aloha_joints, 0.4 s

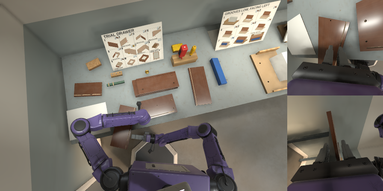R joints 61 4 45 88 -108 54 50, 256 198 827, 5 100 0, 0 0 100, 40. L joints 81 48 76 124 24 121 29, 382 213 897, 5 39 -92, -13 -91 -39, 18. Torso joints 802. Base. Camera 274 109 2008, 24 3 -97, 7 -100 -1
[1.415, 0.844, 1.321, 2.166, 0.420, 2.117, 0.507, 0.19, 1.059, 0.067, 0.792, 1.543, -1.884, 0.942, 0.871, 0.43, 0.802, 0.000, 0.000, 0.000]

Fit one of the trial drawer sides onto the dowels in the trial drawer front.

[1.415, 0.845, 1.321, 2.166, 0.419, 2.116, 0.507, 0.19, 1.042, -0.002, 0.810, 1.474, -1.846, 0.916, 0.888, 0.43, 0.802, 0.000, 0.000, 0.001]
